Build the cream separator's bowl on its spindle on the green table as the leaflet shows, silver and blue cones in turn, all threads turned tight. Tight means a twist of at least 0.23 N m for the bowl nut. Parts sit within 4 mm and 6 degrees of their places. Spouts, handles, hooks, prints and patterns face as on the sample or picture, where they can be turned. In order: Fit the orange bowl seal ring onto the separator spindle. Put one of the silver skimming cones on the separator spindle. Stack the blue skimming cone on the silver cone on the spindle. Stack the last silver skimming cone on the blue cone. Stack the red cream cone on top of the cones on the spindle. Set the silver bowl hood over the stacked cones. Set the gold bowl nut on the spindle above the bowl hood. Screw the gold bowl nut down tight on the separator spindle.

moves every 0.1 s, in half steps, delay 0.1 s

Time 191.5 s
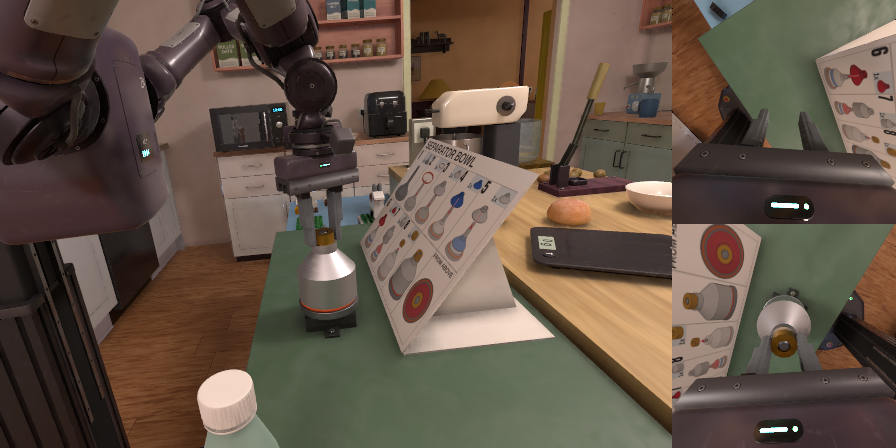C518 R490553385500600500413500451033e478459316 L484548453500600500590500455040e433453502

R500500500500520500500
R500500500500518498500
R498500500500496500500
hold
hold
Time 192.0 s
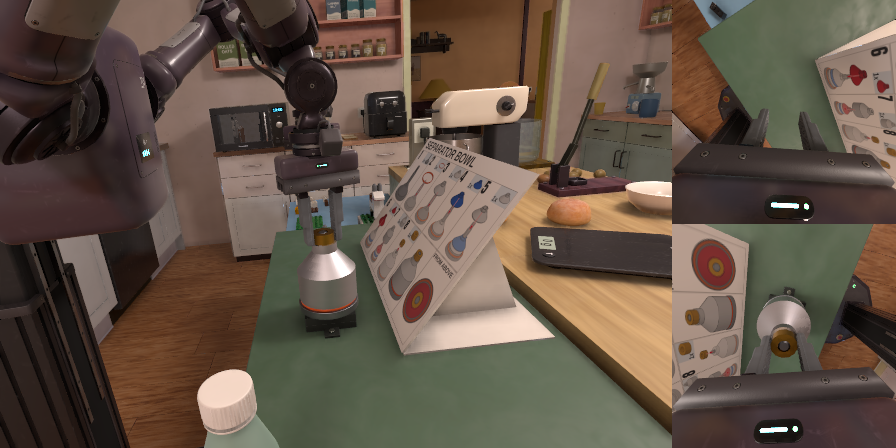C518 R490553385500600500408500461033e478459316 L484548452500600500590500455040e434453502

hold
hold
R498500500500510500500
R498500500500518500500
R498500500500522500500
R498498500500524500500
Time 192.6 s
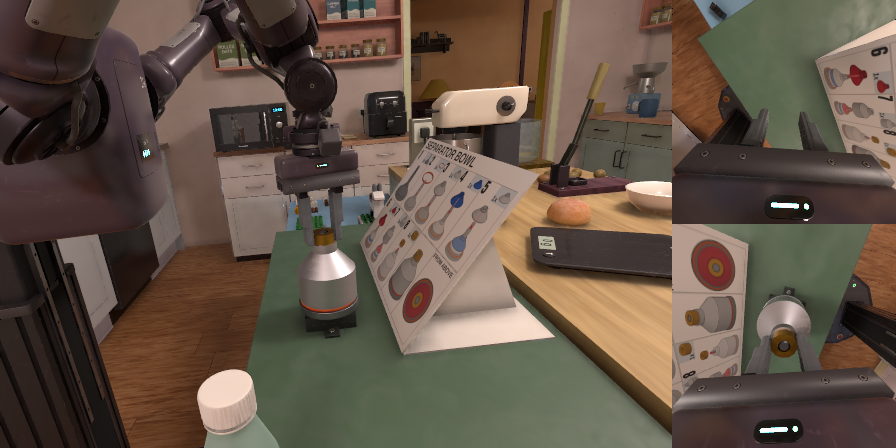C518 R490553385500600500406500465033e478459316 L484548452500600500589500455040e434453502

hold
R498498500500508500500
hold
hold
hold
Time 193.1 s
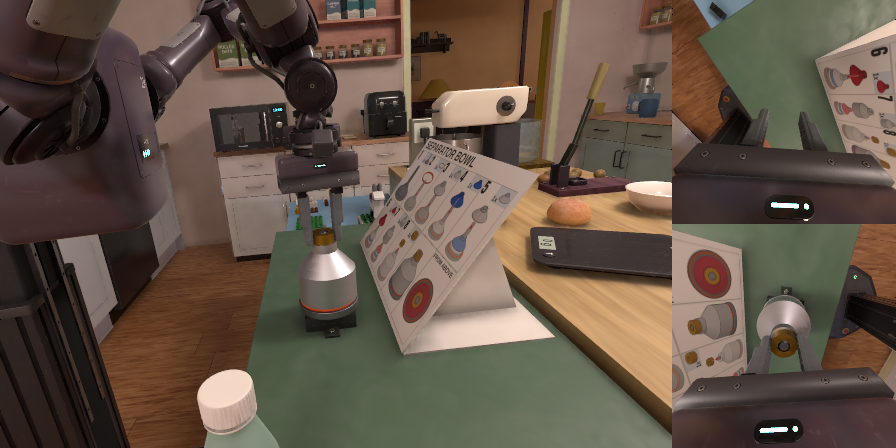C518 R490553385500600500403500474033e478459316 L484548452500600500590500455040e433453502

R498500500500504500515
hold
hold
hold
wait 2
R498486498
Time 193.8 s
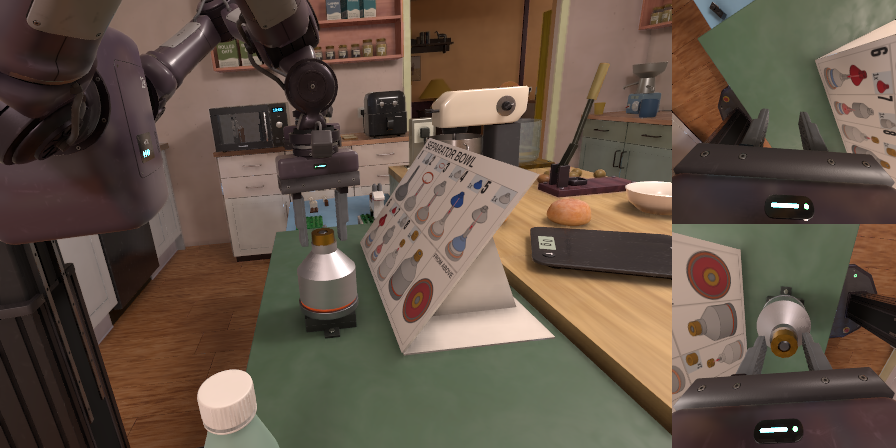C518 R490553385500600500403500476048e478459316 L484548453500600500590500455040e433453502

R498468496
R499460478
R502462444e458484452
R503476416e447494432
R502492402e441500428
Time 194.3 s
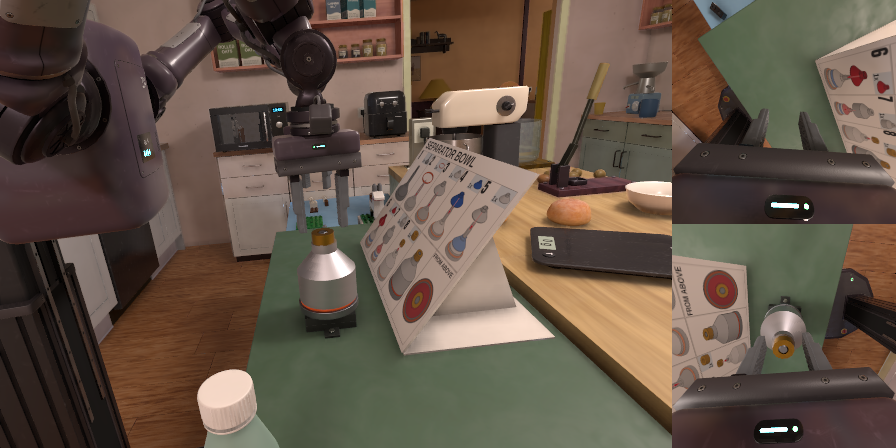C518 R491545377500600500403500476048e472456310 L484548453500600500590500455040e433453502

R506504398e436498436
R506508400e432496446
R504510404e434498454
R505508412e443500464
R503506428e457502474
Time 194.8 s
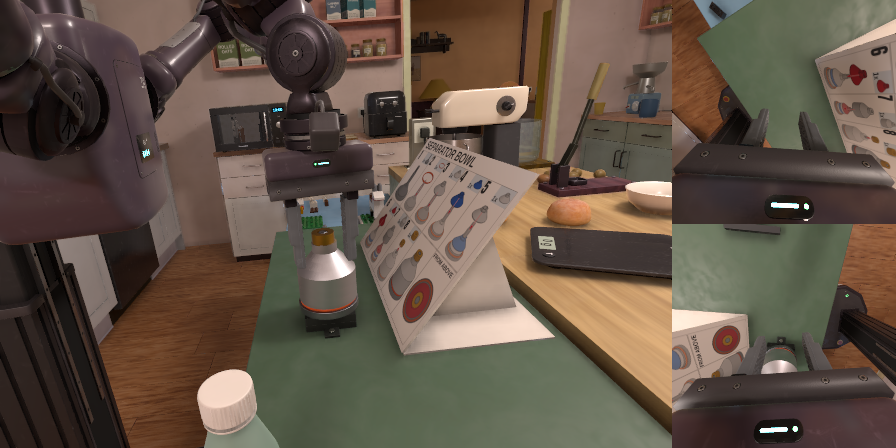C518 R492547350500600501403500476048e453456291 L484548452500600500590500455040e434453502

R500504448e471500485
R499502470e486496497
Re496494504
hold
hold
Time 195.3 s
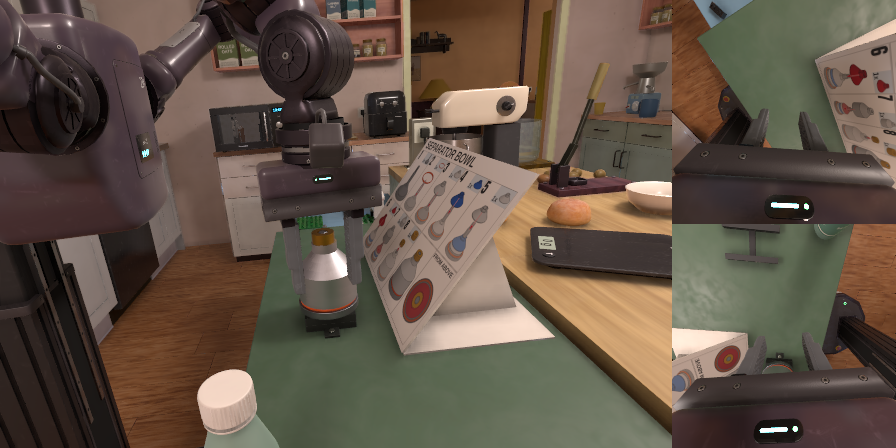C518 R493548340500600500403500476048e445457287 L484548452500600500590500455040e434453502

R498498500
hold
hold
hold
hold
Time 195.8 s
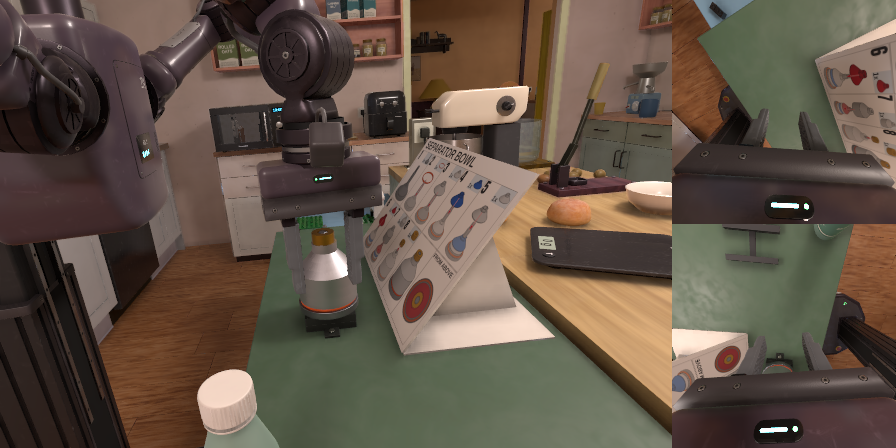C518 R493548340500600500403500476048e445457287 L484548452500600500589500455040e434453502

hold
hold
hold
hold
hold
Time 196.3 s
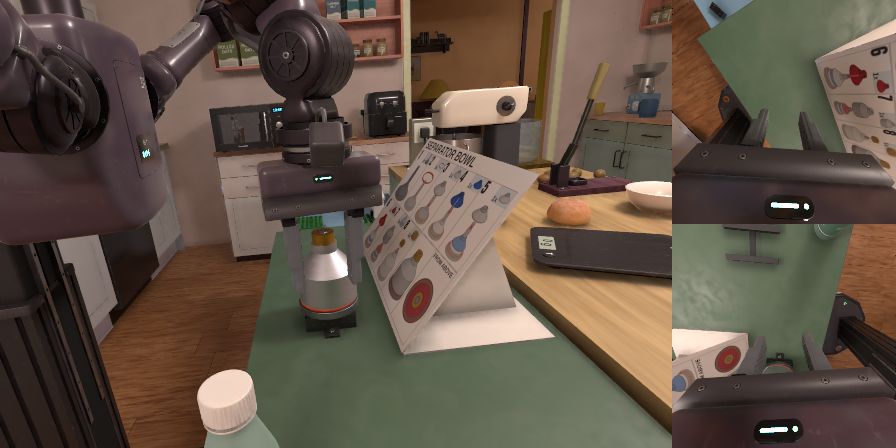C518 R493548340500600500403500476048e445457287 L484548452500600500590500455040e434453502

done
